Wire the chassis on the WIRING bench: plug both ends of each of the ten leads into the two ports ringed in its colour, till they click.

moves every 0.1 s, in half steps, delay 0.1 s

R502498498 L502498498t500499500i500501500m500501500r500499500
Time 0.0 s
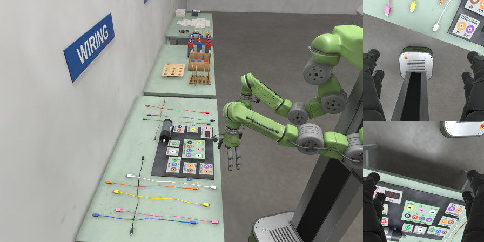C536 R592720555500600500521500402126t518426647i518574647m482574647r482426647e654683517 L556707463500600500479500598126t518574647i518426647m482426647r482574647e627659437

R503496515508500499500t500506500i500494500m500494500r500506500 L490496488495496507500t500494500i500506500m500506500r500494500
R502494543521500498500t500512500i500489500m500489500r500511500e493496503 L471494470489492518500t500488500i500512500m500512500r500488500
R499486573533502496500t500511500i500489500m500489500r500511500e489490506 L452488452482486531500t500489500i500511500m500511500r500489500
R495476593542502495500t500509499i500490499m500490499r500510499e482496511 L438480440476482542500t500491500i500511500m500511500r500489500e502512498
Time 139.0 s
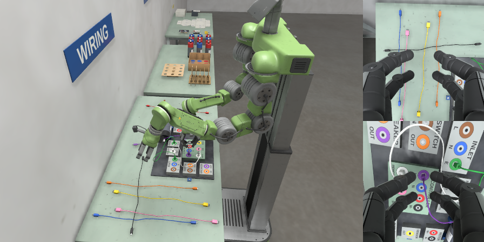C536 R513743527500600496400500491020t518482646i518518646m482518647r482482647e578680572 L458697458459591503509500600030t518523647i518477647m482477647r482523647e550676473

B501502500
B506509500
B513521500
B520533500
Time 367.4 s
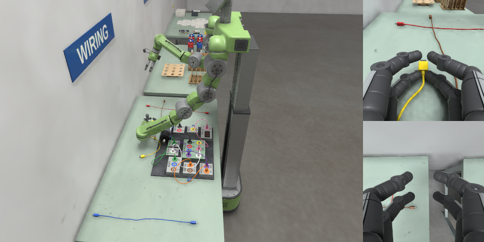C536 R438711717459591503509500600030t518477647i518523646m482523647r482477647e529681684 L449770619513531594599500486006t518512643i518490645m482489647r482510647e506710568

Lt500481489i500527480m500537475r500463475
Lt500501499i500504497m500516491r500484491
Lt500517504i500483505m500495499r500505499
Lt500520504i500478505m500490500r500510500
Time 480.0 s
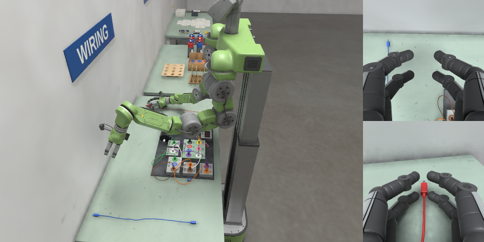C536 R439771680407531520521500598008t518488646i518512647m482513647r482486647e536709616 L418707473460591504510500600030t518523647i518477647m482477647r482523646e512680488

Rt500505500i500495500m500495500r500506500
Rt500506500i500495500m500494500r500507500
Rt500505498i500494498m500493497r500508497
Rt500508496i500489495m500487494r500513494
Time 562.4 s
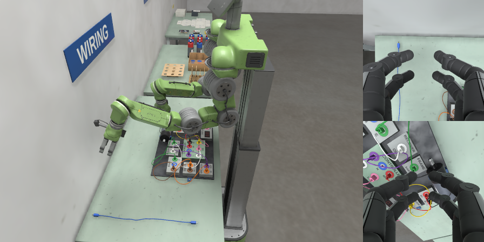C536 R474723556506600507417501556019t518482647i518517647m482517647r482483647e539677581 L417694464460591504509500600030t518523647i518477647m482477647r482523646e511667480

R414454578487540516500
R420458583489542516500
R425462588489542518500e460502521 Le498498500
R430466595490542519500
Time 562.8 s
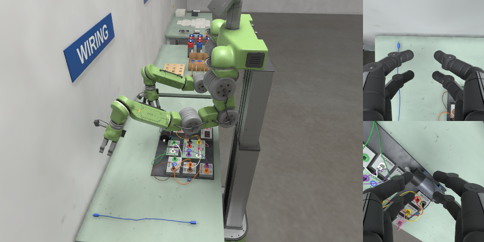C536 R454713572497600496438501578029t518477647i518522647m482523647r482477647e530673583 L417694464460591504509500600030t518523647i518477647m482477647r482523646e511667480

R437470600492542519500
R442472605492544521500
R449478609494544521500
R461480613496542522500
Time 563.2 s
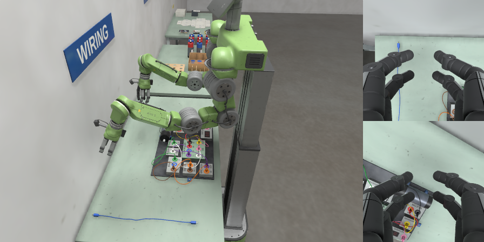C536 R440706593482598492465501594029t518477647i518522647m482523647r482477647e522673590 L417694465460591504509500600030t518523647i518477647m482477647r482523646e512667480

R470484617498540522500
R484490619500540520500
R493492617503538519500
R500494586501526514500
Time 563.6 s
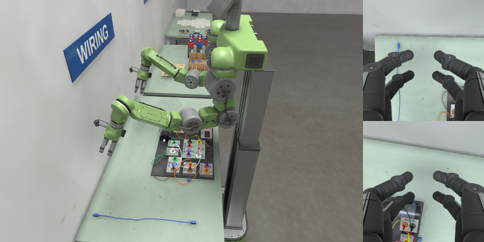C536 R432702618466594497495501600029t518477647i518522647m482523647r482477647e521674597 L417694465460591504509500600030t518523647i518477647m482477647r482523646e512667480

R505498550502516509500
R504500521
R503500505
hold
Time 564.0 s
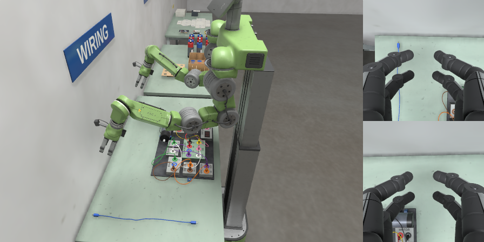C536 R432701632460592503509500600029t518477647i518523647m482523647r482477647e522675600 L417694465460591504509500600030t518523647i518477647m482477647r482523646e512667480

hold
hold
hold
B500504500
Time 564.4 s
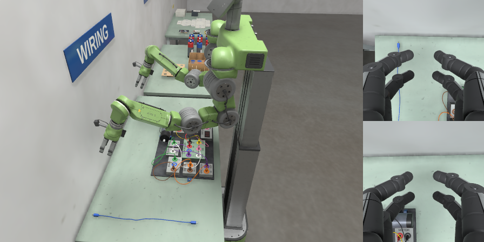C536 R432701632460592504509500600029t518477647i518523647m482523647r482477647e522675600 L417694465460591504509500600030t518523647i518477647m482477647r482523646e512667480

B500515500
B499529500
B499538500
B499538500
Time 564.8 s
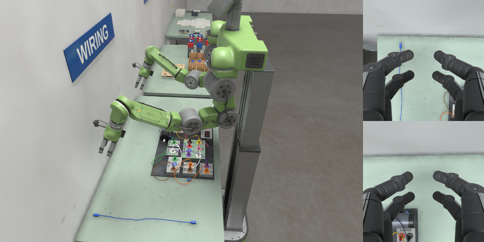C536 R432702630460592503509501600029t518477647i518523647m482523647r482477647e521675594 L417694463459591503509501600030t518523647i518477647m482477647r482523646e511667474

B500529500
hold
hold
hold
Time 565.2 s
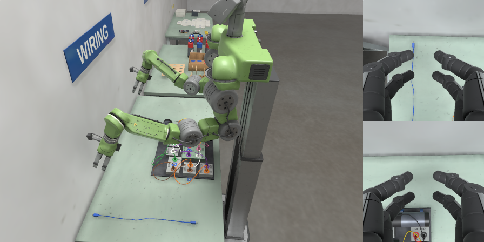C536 R431700610460591505509498600029t518477647i518523647m482523647r482477647e520675581 L415695443460591505509499600030t518523647i518477647m482477647r482523646e510667462

hold
hold
hold
hold
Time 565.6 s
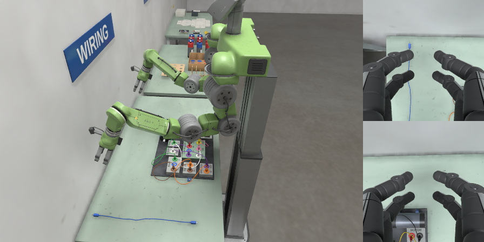C536 R431702617460592503509501600029t518477647i518523647m482523647r482477647e521675583 L416694450460591503510501600030t518523647i518477647m482477647r482523646e510667463

hold
hold
hold
L488522498500500502500
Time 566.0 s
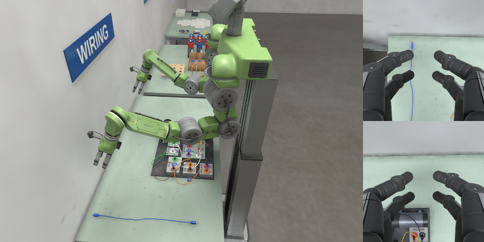C536 R431701613460592504509499600029t518477647i518523647m482523647r482477647e520675582 L416695446460591504509500600030t518523647i518477647m482477647r482523646e510667462

L473554481499498506500
L469580468501498516500
L473594469503498527500
L483594472504498535500
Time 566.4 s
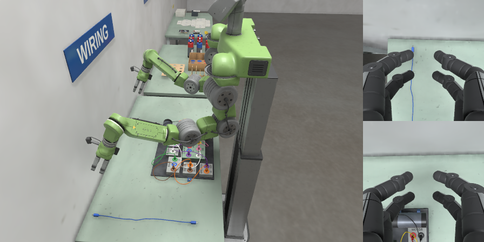C536 R431702615460592503509500600029t518477647i518523647m482523647r482477647e520675582 L411704444455589504509500600030t518523647i518477647m482477647r482523646e510672461

L489586480501500539500
L493580484501500541500
L492580486503500541500
L492580486503498539500
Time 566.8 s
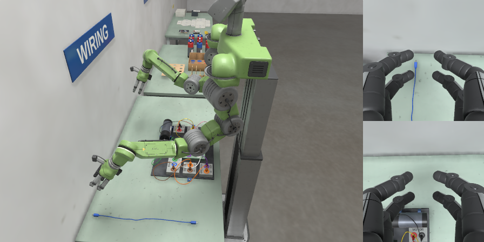C536 R431701614460592504509500600029t518477647i518523647m482523647r482477647e520675582 L406723439434575506508500600030t518523647i518477647m482477647r482523646e520686463

L492582486501498537500
L494578487502498533500
L498570487501498529500
L500562490501500527500
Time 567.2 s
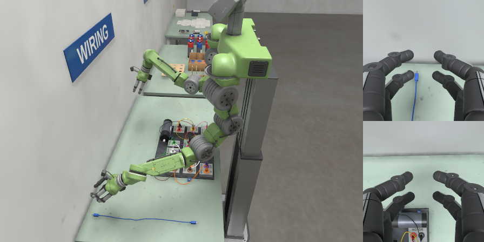C536 R431702614460592504509500600029t518477647i518523647m482523647r482477647e520675582 L404739437417556507508500600030t518523647i518477647m482477647r482523646e526695464

L499558492502500523500
L499554492500498520500
L499552494501498518500
L499550496501500516500
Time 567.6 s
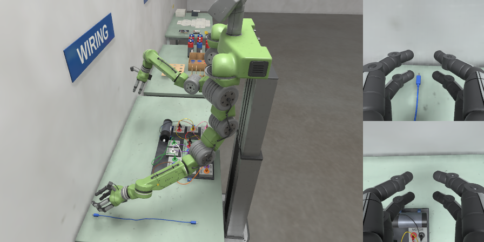C536 R431702614460592504509500600029t518477647i518523647m482523647r482477647e520675582 L403752435409541507508500600030t518523647i518477647m482477647r482523646e526702463

L499544496500500512500
L501530496499498508500
L503516496499498506500
hold
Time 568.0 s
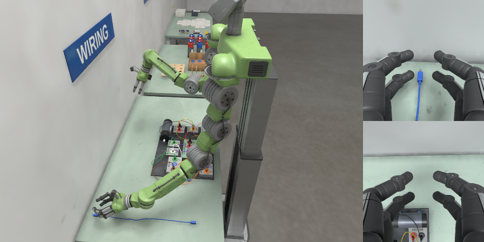C536 R431702614460592504509500600029t518477647i518523647m482523647r482477647e520675582 L402761434406532506507500600030t518523647i518477647m482477647r482523646e523705461

L502500500
hold
hold
hold
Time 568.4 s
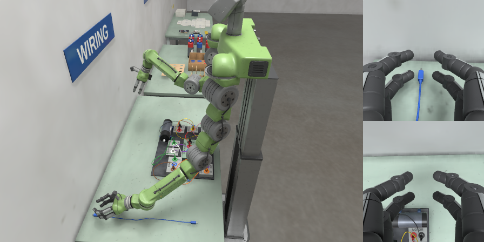C536 R431702614460592504509500600029t518477647i518523647m482523647r482477647e520675582 L402762434405531506506501600030t518523647i518477647m482477647r482523646e522706461

hold
hold
hold
L500498500
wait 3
L497518495502504500500t500494500i500505500m500505500r500496500
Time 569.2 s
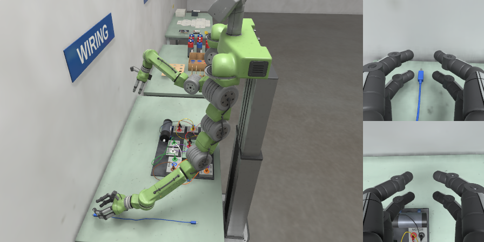C536 R431702614460592504509500600029t518477647i518523647m482523647r482477647e520675582 L402762434405531506507501600030t518523647i518477647m482477647r482523646e522706461

L491538492502506500500
L491538492t500494500i500505500m500505500r500496500
L497532495i500504500m500504500r500496500
L502524498500500500500t500494498i500508498m500508498r500492498
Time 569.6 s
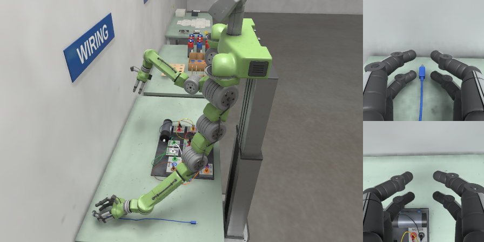C536 R431702614460592504509500600029t518477647i518523647m482523647r482477647e520675582 L400767433405531509509500600021t518518647i518481647m482481647r482520646e515704457

L504514501t500500499i500501500m500501500r500498500
R504498501 Lt500501500
hold
L502502500r500501501
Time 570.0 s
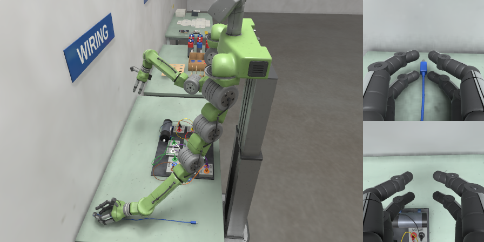C536 R431702614460592504509500600029t518477647i518523647m482523647r482477647e520675582 L400772432405530509509500600012t518514646i518486646m482486646r482515646e512703455

Lm500498501r500501501
hold
Lr500501501
L502500500m500497501
Lt500498500i500503500m500501501r500498501
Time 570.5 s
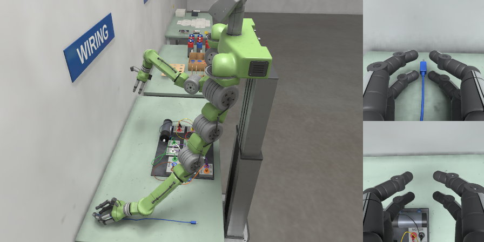C536 R431702614460592504509500600029t518477647i518523647m482523647r482477647e520675582 L400772432405531509509500600016t518516646i518484646m482485646r482515646e512703455

Lt500495500i500505500m500504500r500495500
L502500500m500505500r500495500
Lt500495500i500505500m500506499r500494499
Lt500495500i500505500m500506500r500494499
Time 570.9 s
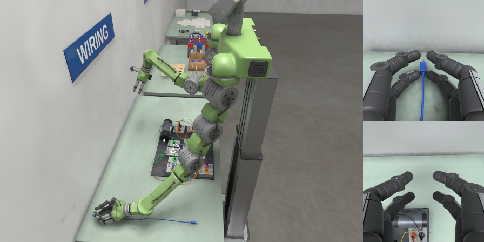C536 R431702614460592504509500600029t518477647i518523647m482523647r482477647e520675582 L400771432405531509509500600007t518511646i518488647m482488647r482513647e512703455

Lt500495500i500505500m500505500r500494500
Lt500495500i500505500m500505500r500494500
Lt500497498i500506497m500507497r500493497
L502500500t500492497i500512495m500513494r500487494
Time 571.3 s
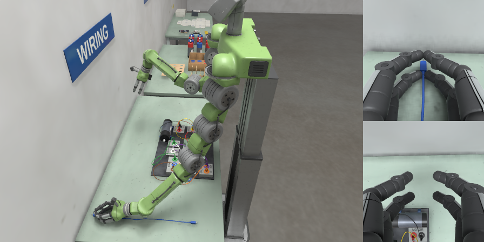C536 R431701614460592504509500600029t518477647i518523647m482523647r482477647e520675582 L400771432405531509509500600000t518506647i518493647m482491648r482509648e512703455

Lt500491496i500513494m500515493r500485493
Li500513494m500515493r500484493
Lt500490495i500515493m500517492r500483492
Lt500490495i500516493m500518492r500482492
L502498500t500489495i500517492m500519491r500481491
L502492500t500488494i500518491m500520490r500480490
L502482500t500487493i500519490m500521489r500479489
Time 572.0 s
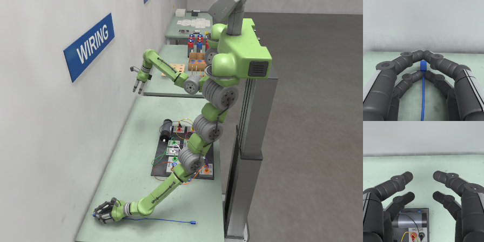C536 R431702614460592504509500600029t518477647i518523647m482523647r482477647e520675582 L400771432405531509509500600000t518505646i518494646m482492647r482508647e513704455

L500466500t500486493i500521489m500523488r500477488
L502458502t500485492i500522488m500524487r500476487
L501466508500502498500i500523487m500525486r500475486
L499478516499502494500t500484491i500524486m500526485r500474485
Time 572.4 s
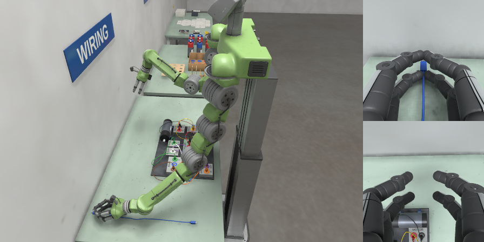C536 R431702614460592504509500600029t518477647i518523647m482523647r482477647e520675582 L400766433405531509509500600000t518505646i518494646m482492647r482508647e517705458

L498482524498502489500t500483491i500525486m500527485r500473485
L497480530499504486500t500482490i500526485m500528484r500472484
L496478534499504484500i500527484m500529483r500471483
L497476540498504479500t500481489i500528483m500530482r500470482
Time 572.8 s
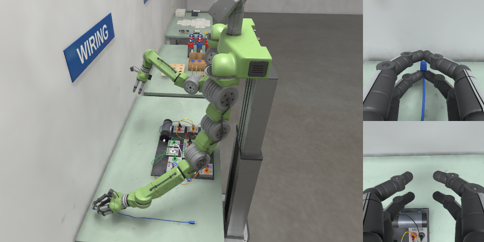C536 R431702614460592504509500600029t518477647i518523647m482523647r482477647e520675582 L399762437408538510511500599000t518504646i518494646m482493647r482508647e520704460

L500474545498506477500t500480489i500529482m500531481r500469481e506486513
L503472547496506475500t500479488i500530481m500532480r500467480
L507474548495506471500t500479487i500531480m500533479r500466479
L509472552496508469500t500478487i500532479m500534478r500466478
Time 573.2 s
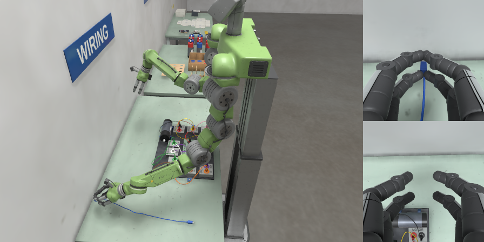C536 R431702614460592504509500600029t518477647i518523647m482523647r482477647e520675582 L399757447416553513515500599000t518504646i518494646m482493647r482508647e521701463

L513470559494510464500t500477486i500533478m500535477r500465477
L520468569493510458500t500477485i500534476m500536475r500464475
L529464576491510451500t500476484i500535475m500537474r500463474
L536462582487512447500t500475484i500536474m500538473r500462473
